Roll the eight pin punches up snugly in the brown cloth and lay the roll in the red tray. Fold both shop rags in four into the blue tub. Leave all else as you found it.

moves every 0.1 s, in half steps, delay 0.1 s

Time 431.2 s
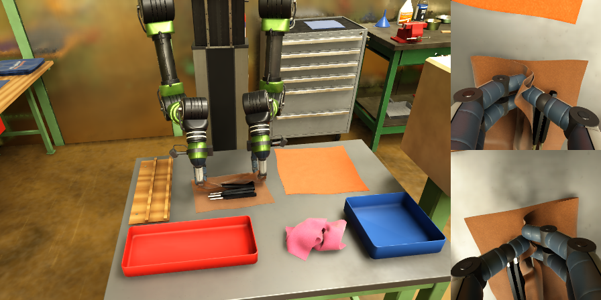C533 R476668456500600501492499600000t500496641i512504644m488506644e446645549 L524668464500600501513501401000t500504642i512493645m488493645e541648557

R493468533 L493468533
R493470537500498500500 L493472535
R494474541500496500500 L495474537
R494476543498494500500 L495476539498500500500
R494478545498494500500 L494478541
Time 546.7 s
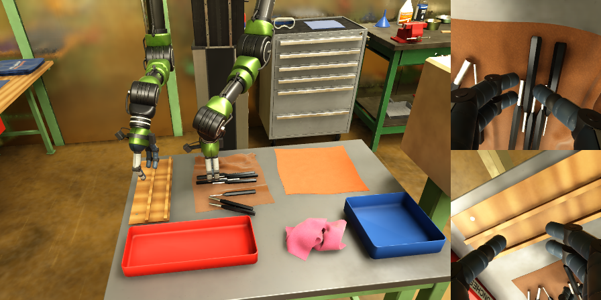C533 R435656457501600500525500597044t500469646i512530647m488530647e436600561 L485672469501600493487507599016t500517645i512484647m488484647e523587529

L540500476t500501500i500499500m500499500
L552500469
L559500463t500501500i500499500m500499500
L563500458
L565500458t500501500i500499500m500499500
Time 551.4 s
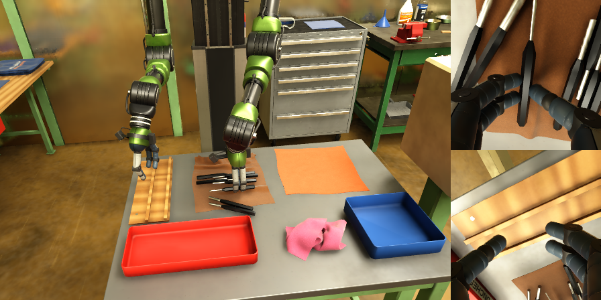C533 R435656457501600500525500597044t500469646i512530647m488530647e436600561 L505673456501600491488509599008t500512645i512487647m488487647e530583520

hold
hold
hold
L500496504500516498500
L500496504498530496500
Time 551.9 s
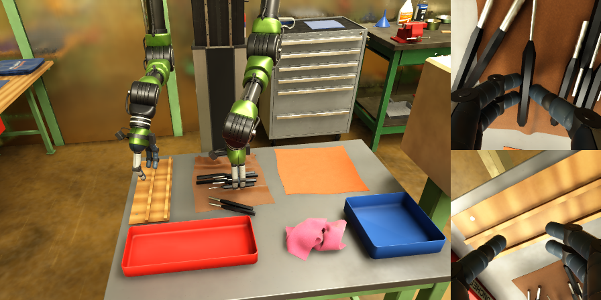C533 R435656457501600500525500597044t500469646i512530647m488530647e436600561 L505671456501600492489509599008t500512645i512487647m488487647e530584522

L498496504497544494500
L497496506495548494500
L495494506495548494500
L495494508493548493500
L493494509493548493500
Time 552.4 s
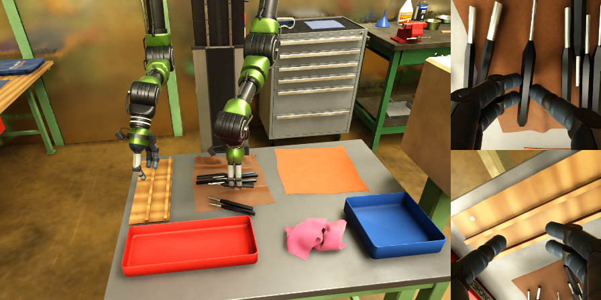C533 R435656457501600500525500597044t500469646i512530647m488530647e436600561 L505671457501599489518511598008t500512645i512487647m488487647e528584523

L493496511491548491500
L491496513491548491500
L491496513491548491500
L489496513495548490500
L489496511497548490500
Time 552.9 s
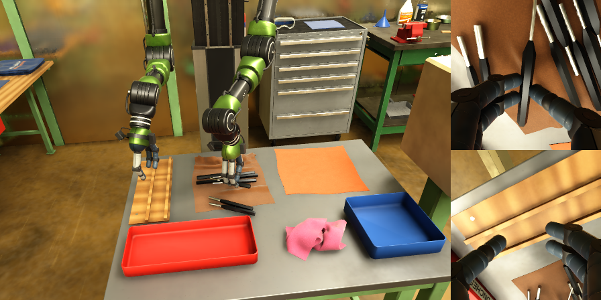C533 R435656457501600500525500597044t500469646i512530647m488530647e436600561 L503670458502598483550514586008t500512645i512487647m488487647e526587529

L487496513499548490500
L487496513499548490500
L485496513501548490500
L485496513501548492500
L485496513503548492500
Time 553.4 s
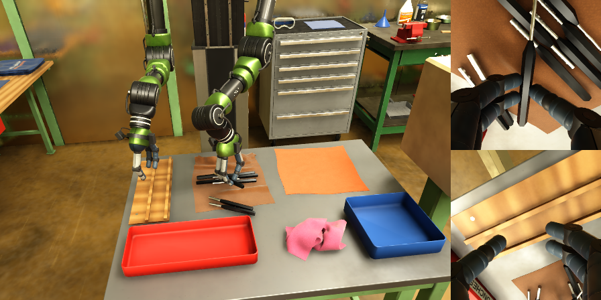C533 R435656457501600500525500597044t500469646i512530647m488530647e436600561 L500670460503598481576510565008t500512645i512487647m488487647e524589533

L485498515505548492500
L485498515505548492500
L483498516507548493500
L483498516507548493500
L483496516507548493500
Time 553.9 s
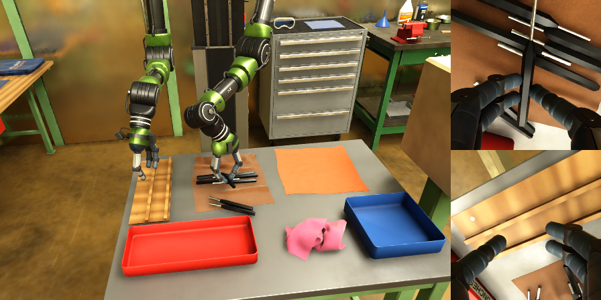C533 R435656457501600500525500597044t500469646i512530647m488530647e436600561 L497670463502599484593504536008t500512645i512487647m488487647e523590536

L485498515507548493500
L485498515508548495500
L483498516508550495500
L483498516508550497500
L483498516508550497500
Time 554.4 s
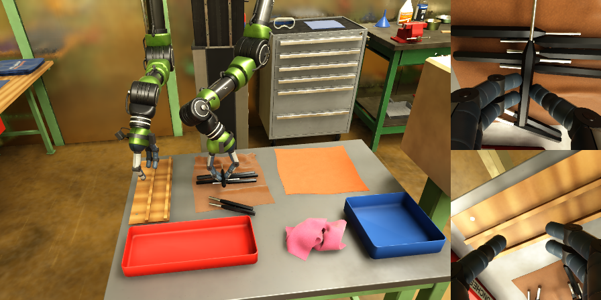C533 R435656457501600500525500597044t500469646i512530647m488530647e436600561 L493670466502599489600499503008t500512645i512487647m488487647e522592540

L483500516508548497500
L485500515506548497500
L485500515506548497500
L485500515504548498500
L485500515504548498500
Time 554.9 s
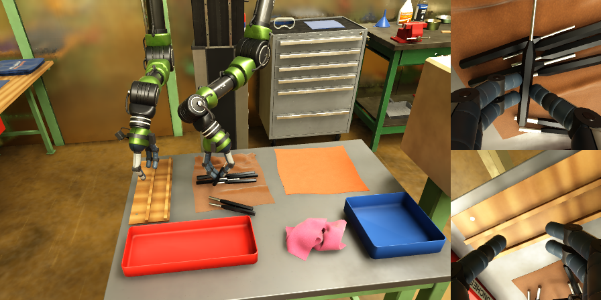C533 R435656457501600500525500597044t500469646i512530647m488530647e436600561 L490670468501600494595498470008t500512645i512487647m488487647e523594544

L485500513504548498500
L487500513504550498500
L487500513504550500500
L487500513502550500500
L489500511502548500500
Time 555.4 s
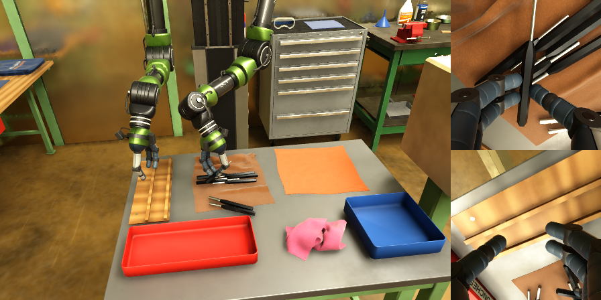C533 R435656457501600500525500597044t500469646i512530647m488530647e436600561 L487670471501600497580498440008t500512645i512487647m488487647e525596549

L491502513502548500500
L491500509502548500500
L491502511502550500500
L491500509502550500500
L493502509500550500500
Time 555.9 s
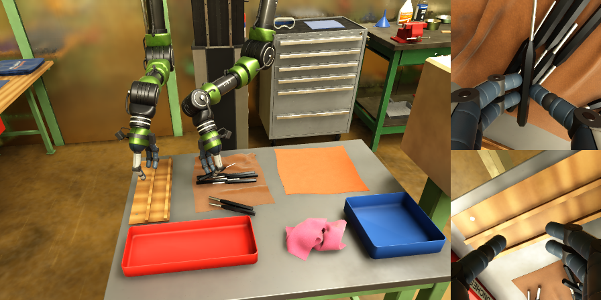C533 R435656457501600500525500597044t500469646i512530647m488530647e436600561 L484671473500600499555499417008t500512645i512487647m488487647e528597553

L495500506500548500500
L497500506500548500500
L498500504502548500500
L500502504502546502500
L500500502500534502500
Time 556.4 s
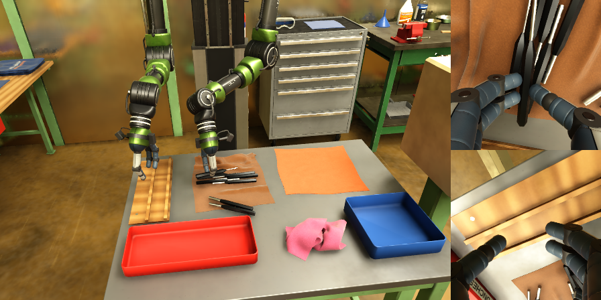C533 R435656457501600500525500597044t500469646i512530647m488530647e436600561 L483671474501600500524500403008t500512645i512487647m488487647e532599557

hold
hold
hold
hold
L500502502
L502504504
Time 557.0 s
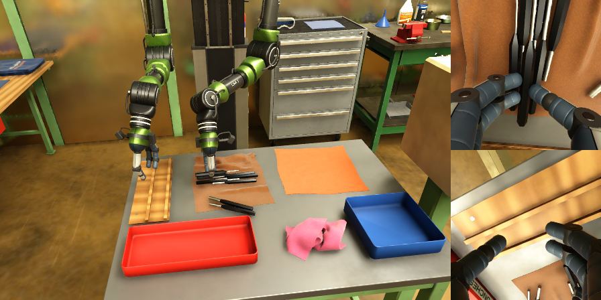C533 R435656457501600500525500597044t500469646i512530647m488530647e436600561 L483672474500600500513500401008t500512645i512487647m488487647e534599559

L502508504
L502510504
L502510504
L502508502
L500504502500500500500
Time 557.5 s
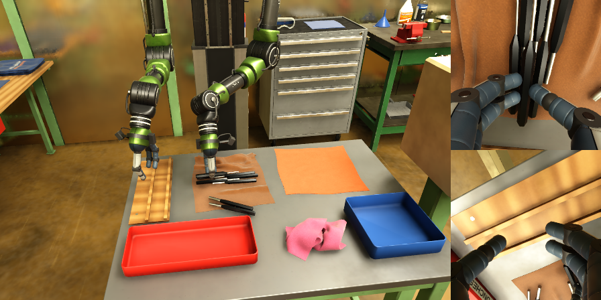C533 R435656457501600500525500597044t500469646i512530647m488530647e436600561 L483673474500600500513500401008t500512645i512487647m488487647e534599559

hold
L500500502
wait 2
Lt500495498i500504498m500504498
Lt500499500i500501500m500501500
Lt500502500i500499500m500499500
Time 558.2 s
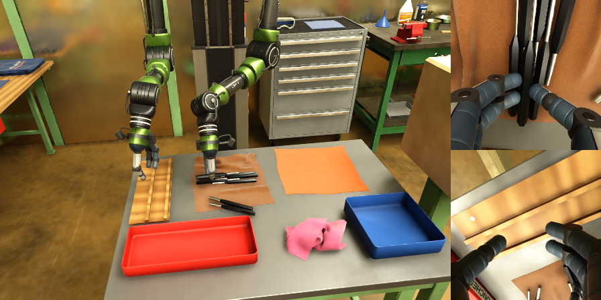C533 R435656457501600500525500597044t500469646i512530647m488530647e436600561 L483674474500600500513500401008t500512645i512487647m488487647e533599558

Lt500503500i500497500m500497500
Lt500504500m500496500
Lm500497500
Lt500502501
hold
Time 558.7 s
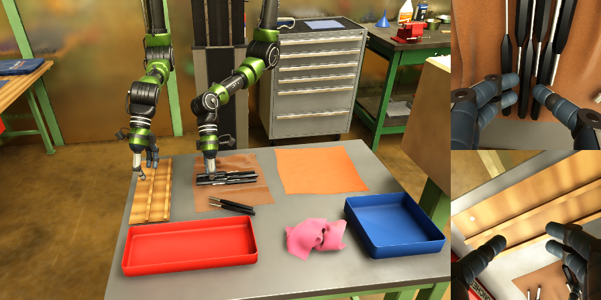C533 R435656457501600500525500597044t500469646i512530647m488530647e436600561 L483674474500600500513500401015t500516645i512484647m488483647e533599558

hold
Lt500501500
hold
L502498502
L502492500
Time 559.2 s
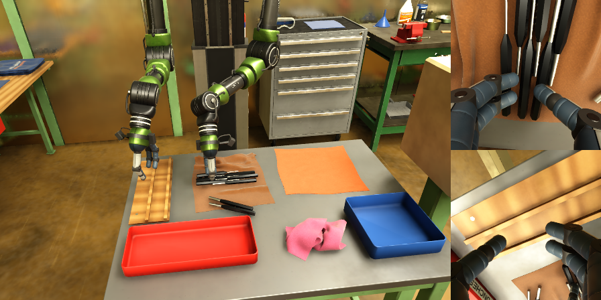C533 R435656457501600500525500597044t500469646i512530647m488530647e436600561 L483674474500600500513500401017t500518645i512484647m488483647e533599558

L504486500
L506482497
L508480497
L508482497
hold
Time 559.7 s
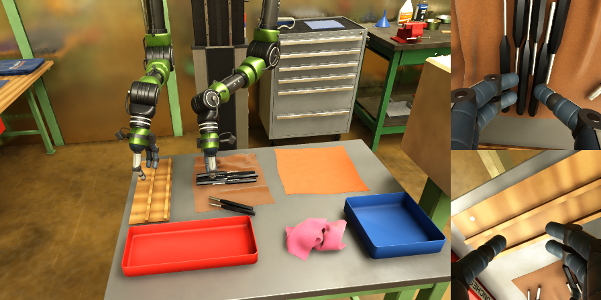C533 R435656457501600500525500597044t500469646i512530647m488530647e436600561 L484672473500600500513500401017t500518645i512484647m488483647e534599559

hold
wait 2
Lt500503500i500497500m500497500
L504498502500498500500t500504500i500496500
L508498503500496500500t500505500i500495500m500495500
L510500503t500503500
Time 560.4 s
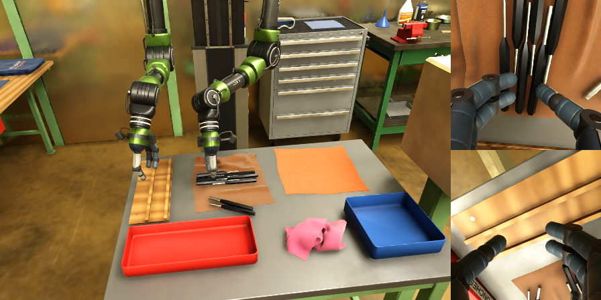C533 R435656457501600500525500597044t500469646i512530647m488530647e436600561 L485671473500600500513500401023t500521645i512481647m488481647e534600559

L514500505500496500500t500505500i500494500m500495500
L516500505502496500500t500503500i500496500
L520500504502496500500t500506500i500494500m500494500
L522500504502496500500t500503500i500497500m500497500
L523500506500496500500t500506500i500494500m500494500
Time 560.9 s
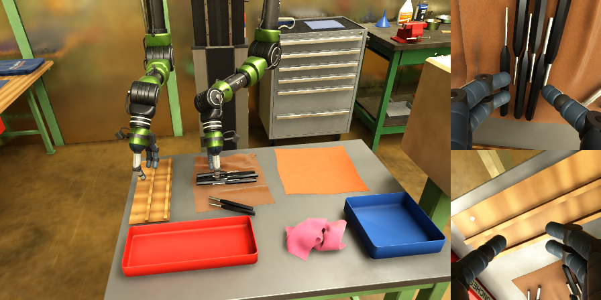C533 R435656457501600500525500597044t500469646i512530647m488530647e436600561 L488671474500600501516501401037t500527646i512474647m488474647e535600560

L525500506500494500500t500503500i500497500m500497500
L523500506t500506500i500494500m500494500
L522502504500496500500t500503500i500497500m500497500
L522502504500496500500t500506500i500493500m500493500
L520502504500496500500t500503500i500497500m500497500
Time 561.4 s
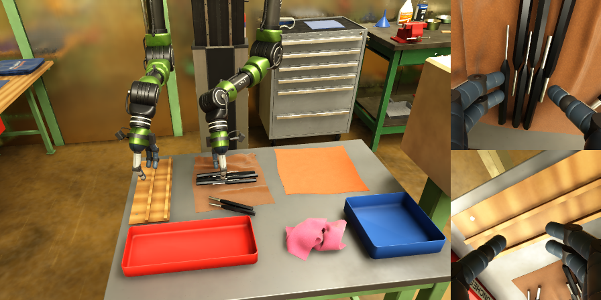C533 R435656457501600500525500597044t500469646i512530647m488530647e436600561 L492671474500600501519501402049t500534646i512468647m488468647e537600561

L518502504500496500500t500507500i500493500m500493500
L516502505500496500500t500503500i500497500m500497500
L512502503500496500500t500507500i500493500m500493500
L508504503500496500500t500503500i500496500m500496500
L504506502t500505500i500494500m500494500
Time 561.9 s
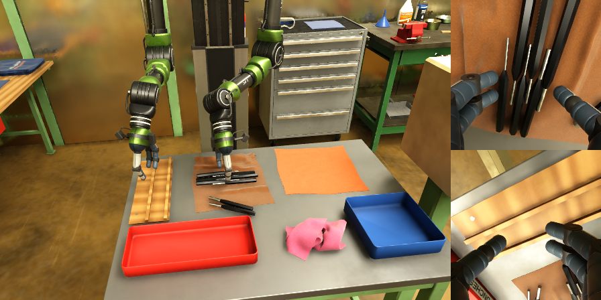C533 R435656457501600500525500597044t500469646i512530647m488530647e436600561 L495672475500600501522501402065t500542646i512460647m488460647e538601563

L502510502t500504500
L502514502t500504500i500496500m500496500
L500518502
L500518502
L500518502
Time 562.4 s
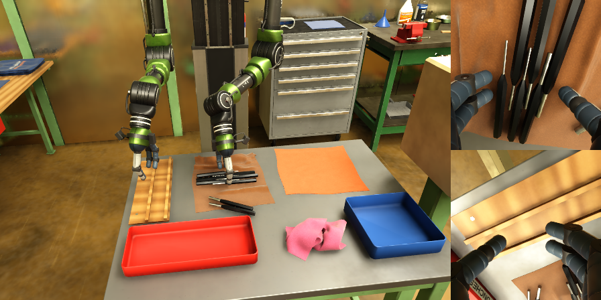C533 R435656457501600500525500597044t500469646i512530647m488530647e436600561 L496675475500600501523501403075t500546646i512455647m488455647e538601563

L500514502
L500510502
L500506502
hold
hold
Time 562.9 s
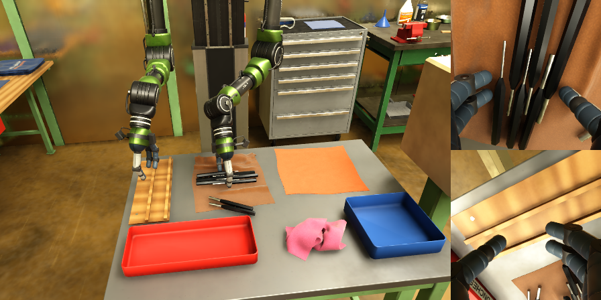C533 R435656457501600500525500597044t500469646i512530647m488530647e436600561 L496677475500600501523501403075t500547646i512454647m488454647e538600562

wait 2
Lt500496500i500502500m500502500
Lt500497500
L502498500
Lt500496499i500504499m500504499
L502498498t500499500i500500499m500500499
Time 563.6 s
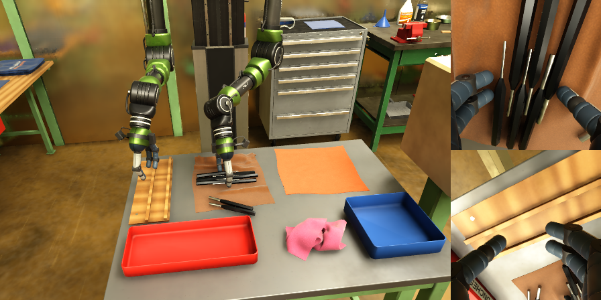C533 R435656457501600500525500597044t500469646i512530647m488530647e436600561 L496677475500600501523501403071t500544646i512456647m488456647e538600562

L502498498t500495500i500503500m500503500
L502498498t500499500i500503500m500503500
L502498498t500497500
L502500498t500494500i500505500m500505500
Lm500505500
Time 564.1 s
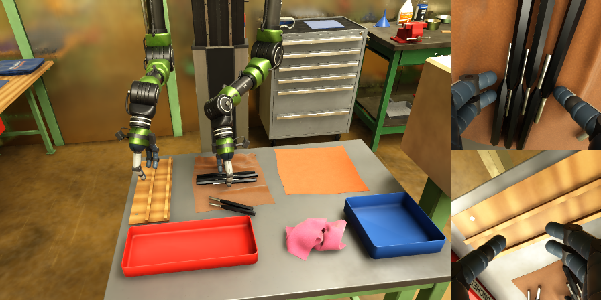C533 R435656457501600500525500597044t500469646i512530647m488530647e436600561 L496677474500600501523501403062t500539645i512460646m488460647e538600561

Lt500501500i500501500m500502500
hold
Lt500502500i500501500m500503500
L500498500m500504500
Lt500499500
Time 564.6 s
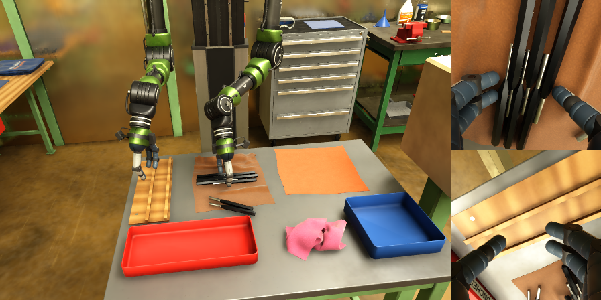C533 R435656457501600500525500597044t500469646i512530647m488530647e436600561 L496677474500600501523501403059t500539645i512463647m488461647e538600561

Lm500504500
Lm500504500
hold
hold
hold
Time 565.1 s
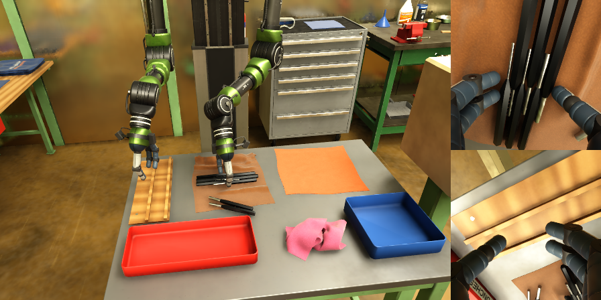C533 R435656457501600500525500597044t500469646i512530647m488530647e436600561 L496677474500600501523501403058t500538645i512463647m488463647e537600561

hold
hold
Lt500499500
Lm500503499
hold
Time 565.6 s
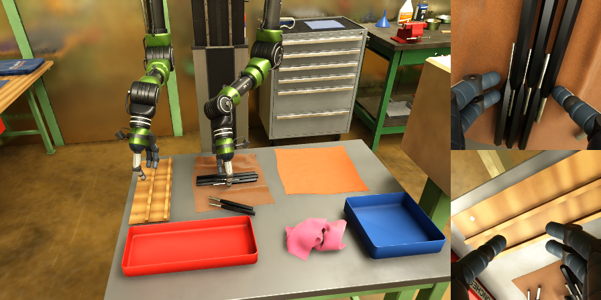C533 R435656457501600500525500597044t500469646i512530647m488530647e436600561 L496677474500600501523501403058t500538645i512463647m488464647e537600561

hold
Lm500502500
hold
L502500502t500497500i500502500
Lt500494499i500504499m500505499
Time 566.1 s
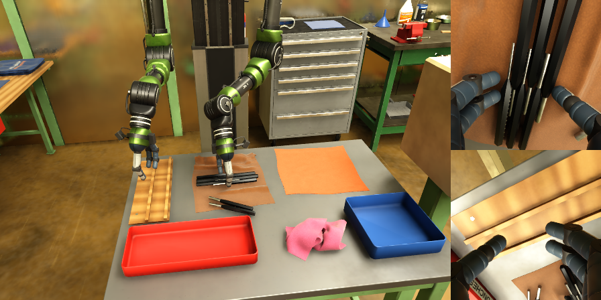C533 R435656457501600500525500597044t500469646i512530647m488530647e436600561 L496677473500600501523501403057t500538645i512463647m488464646e537600561

Lt500495499
L502500500i500503500m500505500
Lt500499501i500499501m500501501
hold
Lm500503500
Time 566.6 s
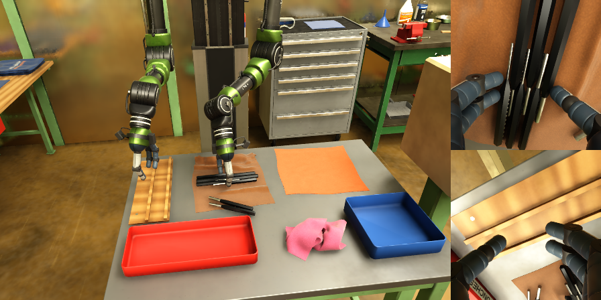C533 R435656457501600500525500597044t500469646i512530647m488530647e436600561 L496677473500600501523501403055t500536645i512466647m488463647e537600561

Lt500499500
hold
Lm500504500
Lt500498500
Lm500505500
Lt500500499i500498499m500503499
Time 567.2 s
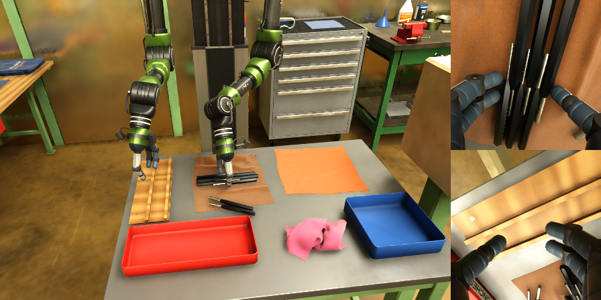C533 R435656457501600500525500597044t500469646i512530647m488530647e436600561 L496677473500600501523501403055t500537646i512466647m488463647e537600561

Li500498500
Lt500503499i500496500m500501499
hold
Lt500502500m500500499
L500498502m500499500
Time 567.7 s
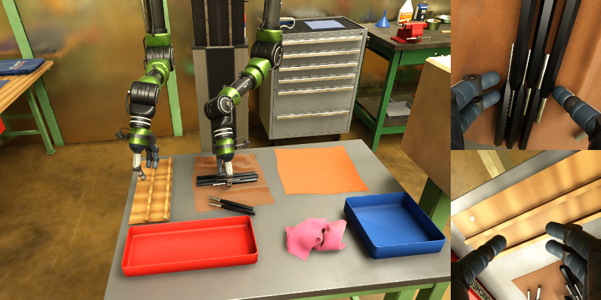C533 R435656457501600500525500597044t500469646i512530647m488530647e436600561 L496677473500600501523501403059t500539645i512462647m488463646e537600561

L500496502
L500490502
L500484502m500499501
L500476502
L502472500
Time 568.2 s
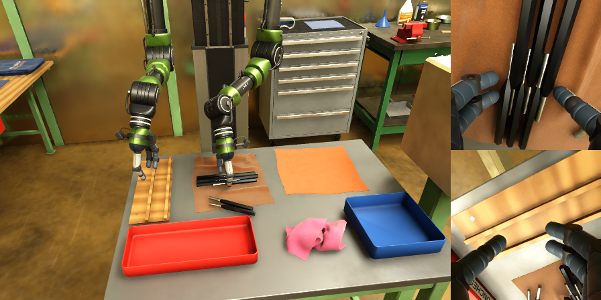C533 R435656457501600500525500597044t500469646i512530647m488530647e436600561 L496676473500600501523501403061t500540645i512462647m488462646e538600561

L503474494500504500500t500496500i500503500m500503500
L505480484500510500500t500497501
L507484469500516500500i500502500m500502500
L508488457500518500500t500495500i500504500m500504500
L511490447500520500500t500495500i500505500m500505500
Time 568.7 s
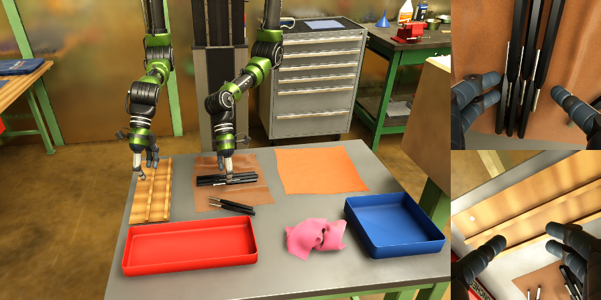C533 R435656457501600500525500597044t500469646i512530647m488530647e436600561 L497672471500600501519501402056t500537646i512464647m488464647e538600561

L513490441500520500500t500495500i500505500m500505500
L515492440500520500500t500496500i500505500m500505500
L515494440498518500500i500502500m500502500
L513498443498518500500t500494499i500504499m500505499
L513500445498516500500t500495500i500505500m500506500
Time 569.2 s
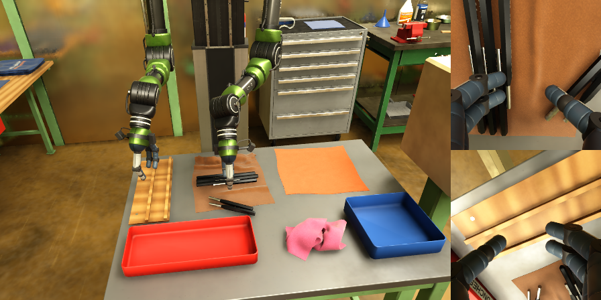C533 R435656457501600500525500597044t500469646i512530647m488530647e436600561 L499670460500600502505502400043t500530646i512470647m488470647e536599553

L513502445500516500500t500495500i500505500
L513504445500516498500t500496500i500504500m500505500
L511506447500516498500t500495500i500505500m500505500
L512508453500516498500t500495500i500505500m500505500
L509508463500516500500t500496500i500505500m500505500
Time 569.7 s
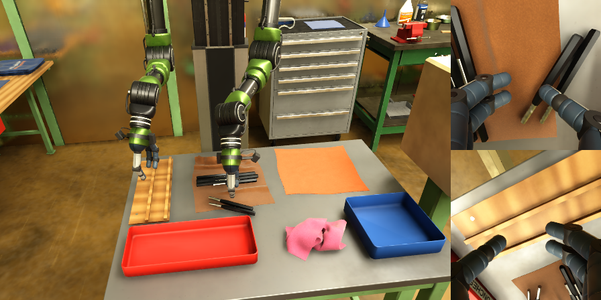C533 R435656457501600500525500597044t500469646i512530647m488530647e436600561 L501671448501600502494502400029t500523645i512476646m488477647e533595543

L508506473500516500500t500497500i500505500m500504500
L505506486i500501500
L503508494t500495499i500503499m500504499
L502508500t500499500i500501500m500501500
L500506502498502500500t500501500i500501500
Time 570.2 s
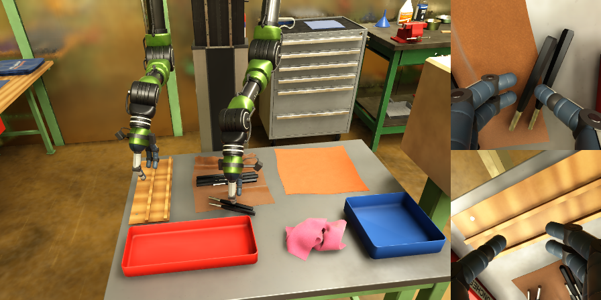C533 R435656457501600500525500597044t500469646i512530647m488530647e436600561 L503673442501600502485502401018t500517645i512482646m488483647e533593538

L500502502
hold
L500500502500500500500
hold
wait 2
L502504504
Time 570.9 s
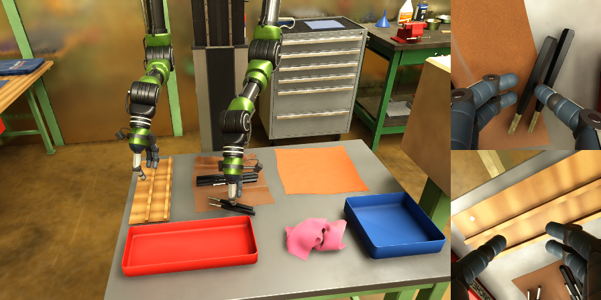C533 R435656457501600500525500597044t500469646i512530647m488530647e436600561 L503674442501600502484502401018t500518645i512482646m488483647e533593537

L503508506
L503510510
L503510510
L503508512
L503510512
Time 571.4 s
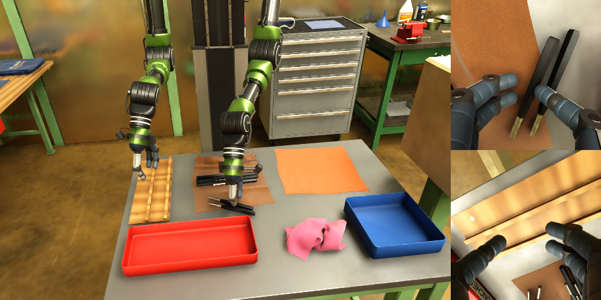C533 R435656457501600500525500597044t500469646i512530647m488530647e436600561 L503676443501600501484502401018t500518645i512482646m488483647e533593538

L503510510
L501510508t500500501
hold
hold
L500500502
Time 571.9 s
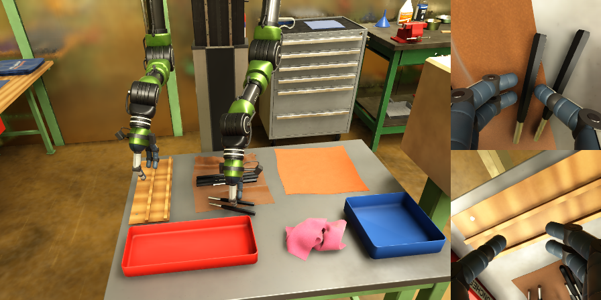C533 R435656457501600500525500597044t500469646i512530647m488530647e436600561 L503677444501600501484502401018t500518646i512482646m488483647e533594539

hold
hold
hold
hold
Lt500500499
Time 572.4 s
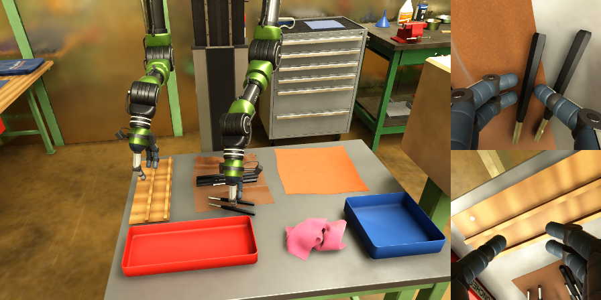C533 R435656457501600500525500597044t500469646i512530647m488530647e436600561 L503677444501600501484502401018t500518646i512482646m488483647e533594539

hold
hold
hold
Lt500501501
hold
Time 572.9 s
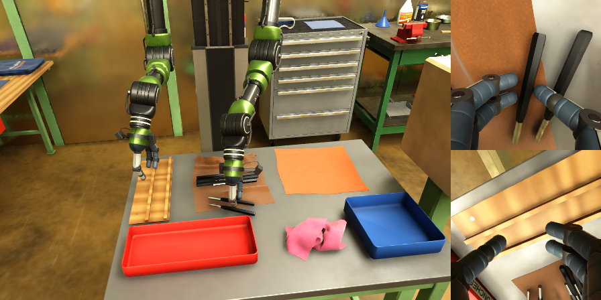C533 R435656457501600500525500597044t500469646i512530647m488530647e436600561 L503678444501600501484502401018t500518645i512482646m488483647e533594538

hold
hold
hold
Lt500499500i500501500m500502500
Lt500495500i500504500m500505500
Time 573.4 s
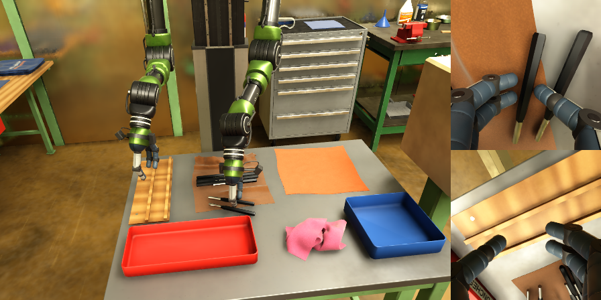C533 R435656457501600500525500597044t500469646i512530647m488530647e436600561 L503677444501600501484502401018t500518645i512483646m488483647e533594538

hold
L500502502t500495500i500504500m500505500
Lt500501500i500504500m500500499
Li500504500m500500499
L502502504t500498499i500500499m500503499
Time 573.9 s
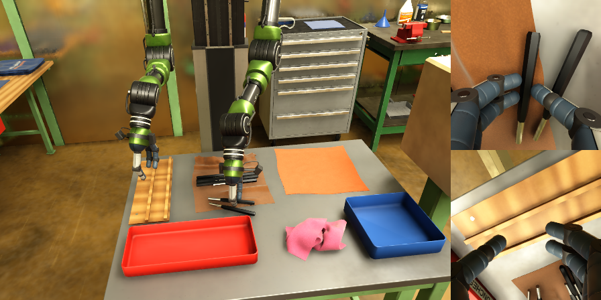C533 R435656457501600500525500597044t500469646i512530647m488530647e436600561 L503677444501600501484502401011t500515646i512487646m488486647e533593538

Lt500494498i500502499m500506499
Lt500490497i500505498m500509498
Lt500488496i500507498m500510497
hold
Lt500490496
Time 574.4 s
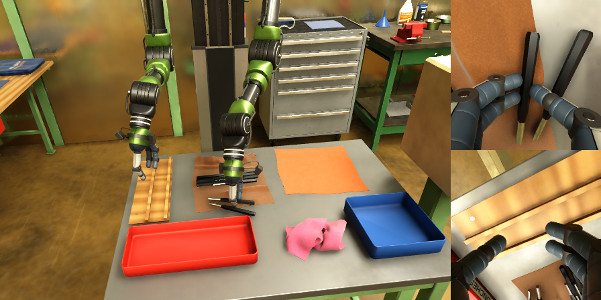C533 R435656457501600500525500597044t500469646i512530647m488530647e436600561 L503678444501600501484502401008t500513645i512488646m488487647e533594538

Li500507497
hold
hold
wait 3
L500498502
L500496502
